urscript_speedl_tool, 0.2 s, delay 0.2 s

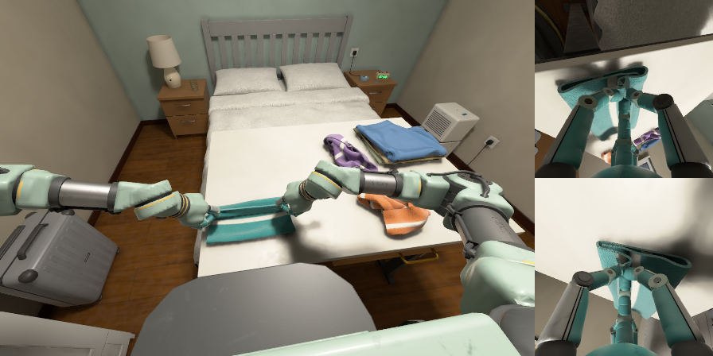R 55 552 370, -36 89 29, -35 16 -92, 1, tips 0 -12 146, 6 5 146, -4 5 147. L -178 552 335, 26 89 38, -59 -16 79, 3, tips 0 11 146, 7 -5 146, -8 -4 147. Base. Head -8 48. Camera 1429, 0 74 67, 100 0 0

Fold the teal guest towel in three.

speedl(in_tool([0.000, 0.000, 0.000, 0.00, 0.00, 0.00]), a=5) # right
rq_move(190) # right
set_thumb([0.000, 0.000, 0.000]) # right
set_index([0.000, 0.000, 0.000]) # right
set_middle([0.000, 0.000, 0.000]) # right
speedl(in_tool([0.001, -0.006, 0.001, 0.00, 0.00, 0.00]), a=5) # left
rq_move(193) # left
set_thumb([0.000, 0.000, 0.000]) # left
set_index([0.000, 0.000, 0.000]) # left
set_middle([0.000, 0.000, 0.000]) # left
set_base([0.000, 0.000, 0.00])
set_head([0.00, 0.00])
